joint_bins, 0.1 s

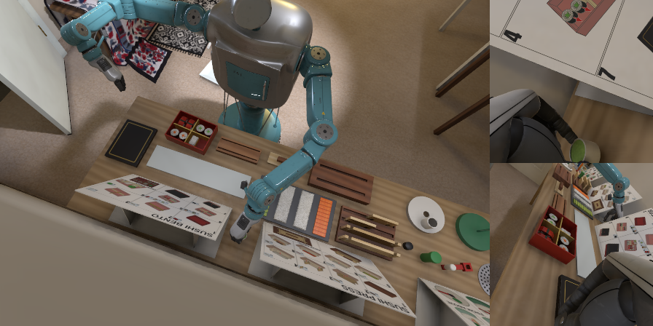R joints 63 86 -33 97 121 -85 -58, 448 -423 137, 0 0 -100, 35 94 0, 0, tips 15 39 124, 17 51 125, 7 43 71. L joints 101 27 -87 56 65 -54 11, 762 243 45, 8 23 -97, -94 33 0, 14, tips 15 -27 124, 15 -69 126, 7 -44 72. Torso joints 170. Base. Camera 879 235 969, -37 -9 -92, -39 92 7

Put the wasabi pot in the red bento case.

128 128 128 128 128 128 128 0 128 128 128 128 128 128 128 128 128 134 138 123 150 128 121 142 28 128 128 128 128 128 128 128 128 128 127 128 128 128
